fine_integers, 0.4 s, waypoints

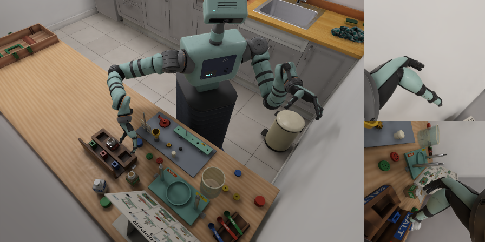R 338 -547 1023, 28 -48 -83, 85 52 -1, 71, tips 12 -3 105, 18 82 106, 4 81 105. L 590 59 1338, 68 -72 -13, -74 -67 -11, 81, tips 13 10 103, 18 -89 104, 3 -89 105. Base. Camera 930 -497 1896, -59 21 -78, 31 95 2
33840,-54691,102350,12732,22698,-3941,7147,1247,-263,10499,1834,8160,10573,392,8128,10534,58985,5880,133838,18512,-9316,17030,8060,1268,1025,10333,1784,-8897,10428,340,-8946,10526,0,0,0

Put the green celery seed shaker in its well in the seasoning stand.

41364,-51879,100971,12626,22380,-4089,7171,1240,-263,10494,1734,8160,10573,397,8149,10534,58943,5909,133856,18499,-9321,17034,8060,1268,1025,10334,1784,-8896,10429,340,-8945,10527,0,11,1
